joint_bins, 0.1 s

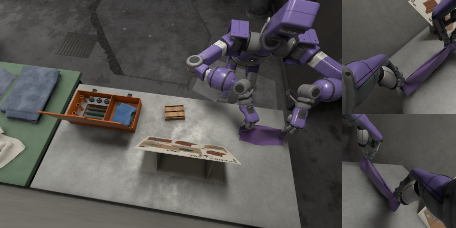R joints 120 48 -73 112 -118 60 -143, 593 -79 80, 22 13 -97, 83 50 25, 0, tips 15 39 124, 25 48 125, 6 49 125, -10 43 55. L joints 127 49 -82 119 49 -73 65, 589 115 78, 25 -3 -97, -96 15 -25, 0, tips 15 -40 125, 24 -50 125, 6 -47 125, -10 -43 56. Torso joints 275. Base. Camera 1045 -426 955, -46 -7 -89, -17 99 1

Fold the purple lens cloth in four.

128 128 128 128 128 128 128 0 128 128 128 128 128 128 128 128 128 128 128 128 128 128 128 128 128 128 128 0 128 128 128 128 128 128 128 128 128 128 128 128 128 128 128 128
